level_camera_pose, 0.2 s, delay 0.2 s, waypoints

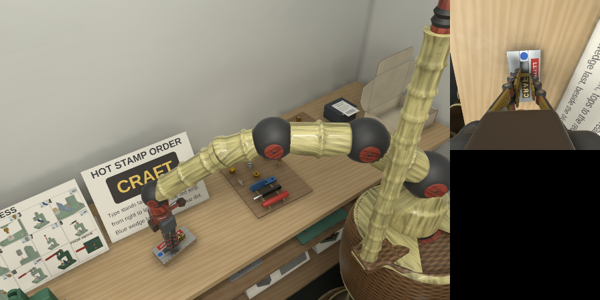R -296 1058 716, -3 100 5, -67 -6 74, 19. Base. Camera 1113, -6 66 75, 100 9 0
R426764429497600505433494574019 B500500500

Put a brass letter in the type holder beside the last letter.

R426766430499600502433498574000
